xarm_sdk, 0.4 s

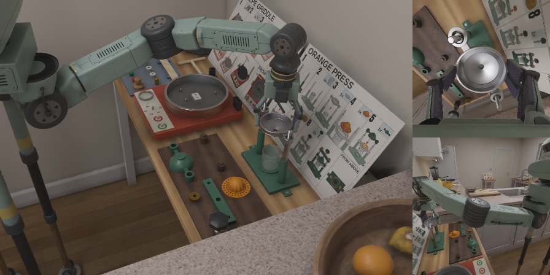R 841 -72 179, -1 0 -100, 97 -24 -1, 89. Base. Camera 529 -994 947, 10 75 -65, 99 -12 1
arm.set_servo_cartesian([841.1, -71.8, 179.1, -179.7, 0.2, 76.0])
arm.set_gripper_position(630)
base.move(0.0, 0.0, 0.0)

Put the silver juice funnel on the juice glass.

arm.set_servo_cartesian([840.4, -71.8, 138.3, -179.7, 0.1, 75.8])
arm.set_gripper_position(571)
base.move(0.1, 0.0, 0.0)
